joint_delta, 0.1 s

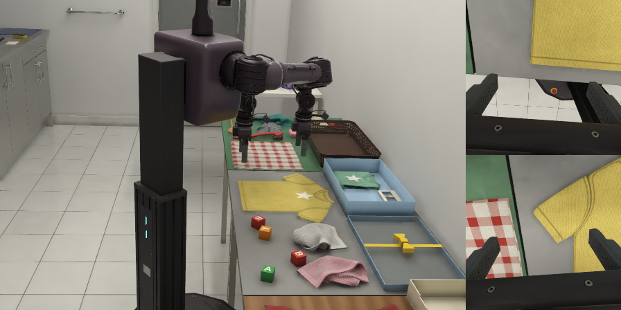R joints 86 5 -110 59 -70 7 3, 557 -27 926, 0 1 -100, -60 -80 0, 110. L joints 87 23 -112 120 -69 -13 148, 311 53 927, -1 -2 -100, -60 -80 2, 110. Torso joints 829. Base. Camera -1034 -1416 1705, 61 70 -37, 76 -65 4

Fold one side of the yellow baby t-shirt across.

R499500500499501500500500 L510497487501504498506500
